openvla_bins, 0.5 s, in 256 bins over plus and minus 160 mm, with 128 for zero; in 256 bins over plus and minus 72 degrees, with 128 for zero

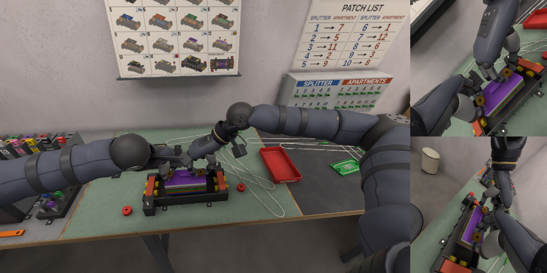R -12 112 534, 1 78 63, -100 3 -2, 17, tips 16 32 124, 23 63 125, 7 64 125, -9 41 58, -21 40 53. L -115 119 525, 0 78 62, -14 62 -77, 16, tips 15 -32 124, 25 -63 125, 7 -62 125, -10 -40 59, -21 -39 53. Base. Head -20 39. Camera 520, 0 -78 -62

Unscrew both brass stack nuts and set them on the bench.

127 128 128 128 85 94 45 129 117 131 129 136 130 129 136 130 128 127 128 128 128 128 129 128 128 129 86 93 44 126 143 133 129 120 130 128 120 130 128 128 129 128 129 129 128 128 128 128 128
